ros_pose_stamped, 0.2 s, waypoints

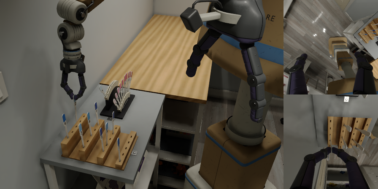R 455 -416 206, 11 10 -99, -70 71 0, 0, tips 0 -5 145, 0 8 146. L 369 178 536, 0 0 -100, 0 -100 0, 126, tips 0 75 146, 0 -74 147. Base. Camera 672 441 770, -43 -72 -54, -87 50 2
right_pose: {position: {x: 0.4549, y: -0.4161, z: 0.2063}, orientation: {x: -0.378, y: 0.923, z: 0.027, w: 0.070}}
right_gripper: {position: 0.0000}
right_thumb: {thumb_x: 0.0000, thumb_y: -0.0050, thumb_z: 0.1455}
right_index: {index_x: 0.0000, index_y: 0.0077, index_z: 0.1463}
left_pose: {position: {x: 0.3689, y: 0.1777, z: 0.5364}, orientation: {x: -1.000, y: 0.000, z: 0.001, w: 0.001}}
left_gripper: {position: 0.1261}
left_thumb: {thumb_x: 0.0000, thumb_y: 0.0745, thumb_z: 0.1460}
left_index: {index_x: 0.0000, index_y: -0.0740, index_z: 0.1466}
base: {forward: 0.0000, left: 0.0000, turn_left: 0.000}

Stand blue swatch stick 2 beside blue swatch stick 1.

right_pose: {position: {x: 0.3787, y: -0.4362, z: 0.2172}, orientation: {x: -0.379, y: 0.925, z: -0.005, w: -0.024}}
right_thumb: {thumb_x: 0.0000, thumb_y: 0.0100, thumb_z: 0.1372}
right_index: {index_x: 0.0000, index_y: -0.0161, index_z: 0.1335}
left_pose: {position: {x: 0.3682, y: 0.1783, z: 0.5361}, orientation: {x: -1.000, y: 0.000, z: 0.000, w: 0.000}}
base: {forward: 0.0001, left: -0.0002, turn_left: 0.001}
